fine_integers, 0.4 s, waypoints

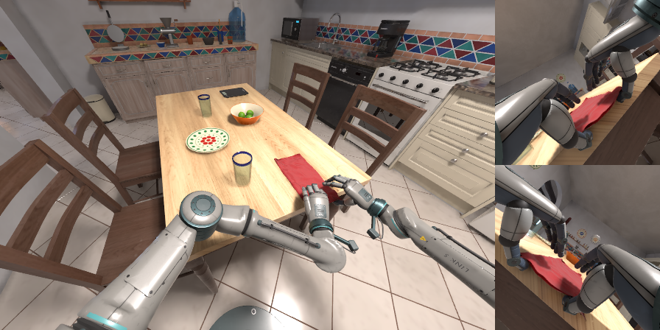R 514 -337 26, 59 43 -69, 56 40 73, 58, tips 15 11 122, 21 84 123, 4 84 123, -13 83 120, -28 85 105. L 485 -263 23, 71 -12 -69, -68 11 -72, 58, tips 15 -11 122, 21 -84 123, 4 -84 123, -12 -84 120, -28 -85 105. Camera 132 -3 540, 73 -3 -69, -4 -100 0
51448,-33696,2606,11866,23100,9961,5791,1505,1103,12225,2110,8367,12307,394,8421,12321,-1280,8328,11985,-2776,8486,10540,48457,-26339,2289,-16203,19032,-8139,5795,1507,-1079,12188,2123,-8379,12309,378,-8367,12298,-1232,-8351,11972,-2772,-8477,10533

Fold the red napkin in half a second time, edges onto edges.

51561,-33659,3141,11856,23129,9941,5141,1510,1522,12177,2109,8118,12306,393,8033,12320,-1278,7750,11986,-2785,7926,10697,48434,-26233,2777,-16197,19043,-8108,4977,1510,-1559,12190,2123,-8033,12311,380,-7959,12299,-1231,-7803,11972,-2783,-8046,10678
